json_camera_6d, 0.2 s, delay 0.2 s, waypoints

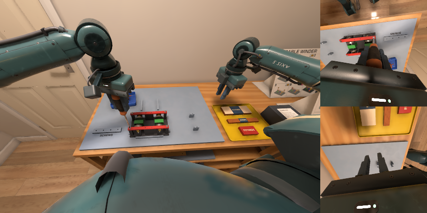R 297 -57 520, 1 69 73, 23 71 -67, 23. L -136 0 376, 0 68 73, -96 -20 19, 29. Base. Head -18 47. Camera 498, 0 -68 -73
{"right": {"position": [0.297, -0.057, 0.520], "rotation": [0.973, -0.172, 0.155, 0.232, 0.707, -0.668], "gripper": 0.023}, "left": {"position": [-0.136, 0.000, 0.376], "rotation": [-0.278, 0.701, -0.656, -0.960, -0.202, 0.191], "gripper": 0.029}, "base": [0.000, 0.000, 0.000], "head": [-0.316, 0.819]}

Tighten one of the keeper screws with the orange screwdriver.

{"right": {"position": [0.296, -0.058, 0.520], "rotation": [0.973, -0.169, 0.155, 0.229, 0.708, -0.668], "gripper": 0.023}, "left": {"position": [-0.137, -0.004, 0.372], "rotation": [-0.173, 0.717, -0.676, -0.985, -0.130, 0.114], "gripper": 0.000}, "base": [-0.001, 0.000, 0.000], "head": [-0.314, 0.819]}
